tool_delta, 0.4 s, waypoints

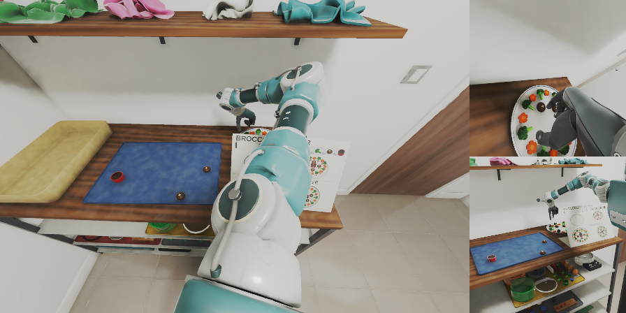R 52 518 674, 0 100 0, 79 0 61, 31, tips 15 15 124, 15 79 125, 6 44 74, -10 41 66, -22 39 60. Base. Head -76 48. Camera 640, 0 75 67, 100 0 0

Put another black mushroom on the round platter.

R491435500497489451500t500500500i500500500m500500500r500500500l500501500 B500500500
